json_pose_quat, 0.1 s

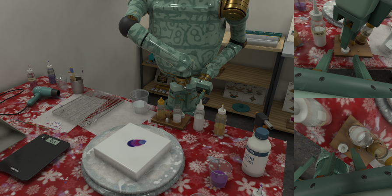R 329 110 72, 0 1 -100, 75 -66 0, 40. L 266 133 74, 84 -17 -51, -19 -98 0, 54. Base. Camera 1235 415 623, -78 -42 -47, -47 88 -2
{"right": {"position": [0.329, 0.110, 0.072], "rotation": [0.004, -0.911, -0.413, -0.004], "gripper": 0.040}, "left": {"position": [0.266, 0.133, 0.074], "rotation": [0.048, 0.865, -0.084, 0.493], "gripper": 0.054}, "base": [0.000, 0.000, 0.000]}

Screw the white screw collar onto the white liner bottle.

{"right": {"position": [0.327, 0.110, 0.051]}, "left": {"position": [0.266, 0.134, 0.074]}}
